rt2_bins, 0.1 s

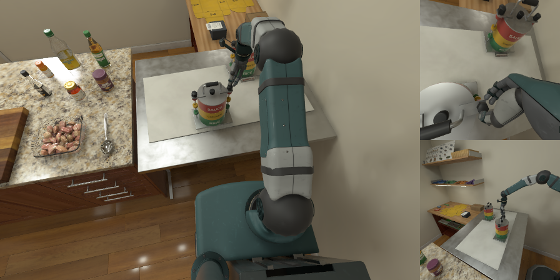R 663 16 243, -46 39 -80, 60 -52 -60, 26, tips 15 27 124, 24 67 125, 6 67 125. Base. Head -4 62. Camera 4 168 934, 46 -3 -88, -7 -100 0

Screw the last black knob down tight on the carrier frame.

0 129 130 128 128 128 169 186 128 128 128 128 128 128 128 128 128 128 128 128 128 128
